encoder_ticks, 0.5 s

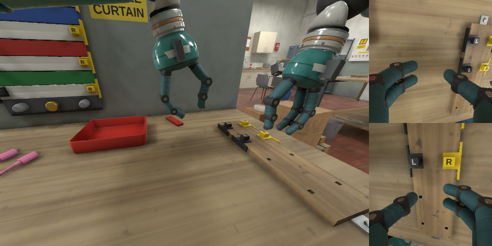R joints 73 66 -56 99 -81 84 -59, 467 -211 935, -8 26 -96, 26 -93 -27, 36, tips 0 -27 146, 12 26 147, -12 26 146. L joints 88 36 -60 89 -96 83 -5, 502 -14 966, 7 -27 -96, 26 -93 28, 37, tips 0 28 146, 12 -26 146, -12 -27 147. Torso joints 471. Base. Head 0 24. Camera 200 0 1057, 91 0 -41, 0 -100 0
2884,2800,1408,3171,1127,3007,1379,36,0,-27,146,12,26,147,-12,26,146,3048,2459,1366,3060,960,2996,1986,37,0,28,146,12,-26,146,-12,-27,147,471,0,0,2048,2047,2320

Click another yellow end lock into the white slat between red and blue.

2921,2733,1397,3023,1119,3034,1310,37,0,-28,146,12,26,147,-12,26,146,3048,2459,1366,3061,960,2996,1986,38,0,28,145,12,-26,146,-12,-26,147,471,0,0,2048,2045,2320
